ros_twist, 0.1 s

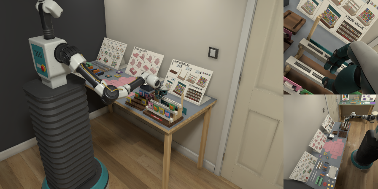R 500 -495 965, 9 13 -99, 100 -1 9, 14, tips 15 33 124, 24 61 125, 6 61 125, -10 40 66, -22 39 60. Base. Camera -745 -1406 1798, 67 58 -47, 65 -76 0

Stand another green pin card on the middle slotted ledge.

twist: {linear: {x: 0.002, y: 0.235, z: -0.057}, angular: {x: -0.05, y: 0.07, z: 0.00}}
gripper: {position: 0.014}
thumb: {thumb_x: 0.000, thumb_y: 0.000, thumb_z: 0.000}
index: {index_x: 0.000, index_y: 0.000, index_z: 0.000}
middle: {middle_x: 0.000, middle_y: 0.000, middle_z: 0.000}
ring: {ring_x: 0.000, ring_y: 0.000, ring_z: 0.000}
little: {little_x: 0.000, little_y: 0.000, little_z: 0.000}
cmd_vel: {linear: {x: 0.000, y: 0.000}, angular: {z: 0.00}}
